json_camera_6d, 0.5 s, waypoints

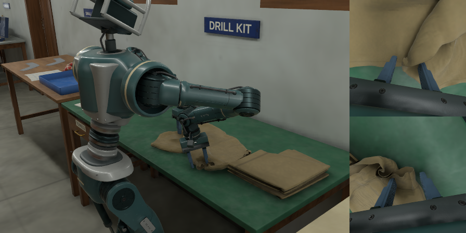R 102 192 1467, 24 90 35, -97 26 -1, 51. L 46 68 1768, 3 94 35, -79 24 -56, 46. Base. Camera 1519, -4 -94 -35
{"right": {"position": [0.102, 0.192, 1.467], "rotation": [0.104, 0.339, -0.935, -0.966, 0.260, -0.013], "gripper": 0.051}, "left": {"position": [0.046, 0.068, 1.768], "rotation": [0.611, 0.261, -0.748, -0.791, 0.238, -0.563], "gripper": 0.046}, "base": [0.000, 0.000, 0.000]}

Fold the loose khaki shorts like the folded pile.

{"right": {"position": [0.102, 0.192, 1.467], "rotation": [0.104, 0.340, -0.935, -0.966, 0.259, -0.013], "gripper": 0.042}, "left": {"position": [0.046, 0.068, 1.768], "rotation": [0.612, 0.259, -0.747, -0.790, 0.239, -0.564], "gripper": 0.038}, "base": [0.000, 0.000, 0.000]}
